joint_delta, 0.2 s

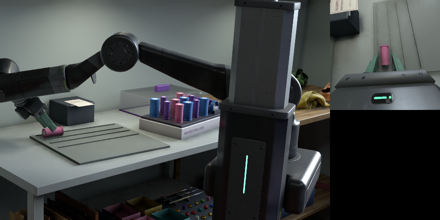R joints -109 86 16 -28 107 135, -16 686 47, 57 -29 -76, -46 -89 0, 40. Torso joints 417. Base. Camera -1404 -274 514, 90 37 -23, 39 -92 6

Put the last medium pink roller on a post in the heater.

R500515493501492503500 B500500500
